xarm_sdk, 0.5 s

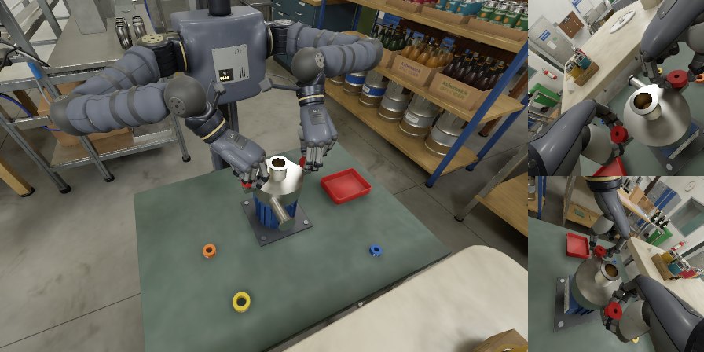R 573 -140 183, 1 0 -100, 67 74 1, 22, tips 19 26 124, 23 64 125, 4 64 125, -9 41 57, -21 41 52. L 582 15 184, 1 0 -100, -97 23 -1, 23, tips 12 -27 124, 25 -65 125, 7 -64 125, -10 -41 57, -22 -41 52. Camera 939 -285 591, -63 32 -71, 44 90 1
right.set_servo_cartesian([572.7, -140.3, 183.5, 179.6, 0.1, 137.7])
right.set_gripper_position(198)
right.move_thumb(18.6, 26.5, 124.0)
right.move_index(23.1, 63.8, 124.9)
right.move_middle(3.9, 63.9, 125.0)
right.move_ring(-9.5, 41.0, 57.1)
right.move_little(-21.4, 40.8, 52.1)
left.set_servo_cartesian([581.6, 15.2, 183.6, -179.6, 0.3, -103.0])
left.set_gripper_position(201)
left.move_thumb(12.5, -27.0, 124.1)
left.move_index(24.5, -65.3, 125.3)
left.move_middle(6.7, -64.2, 124.8)
left.move_ring(-10.2, -40.8, 56.9)
left.move_little(-21.5, -40.7, 51.8)

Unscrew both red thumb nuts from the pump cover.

right.set_servo_cartesian([574.8, -141.9, 183.8, 179.6, 0.1, 137.1])
right.set_gripper_position(71)
right.move_thumb(16.1, 46.9, 117.0)
right.move_index(21.6, 53.6, 121.4)
right.move_middle(4.9, 54.1, 121.1)
right.move_ring(-10.3, 42.7, 56.0)
right.move_little(-21.1, 40.7, 52.1)
left.set_servo_cartesian([582.3, 14.4, 182.9, -180.0, -0.1, -102.8])
left.set_gripper_position(69)
left.move_thumb(17.5, -48.1, 116.5)
left.move_index(22.6, -54.5, 121.3)
left.move_middle(6.2, -54.7, 120.8)
left.move_ring(-10.3, -41.9, 56.3)
left.move_little(-21.5, -41.7, 50.9)
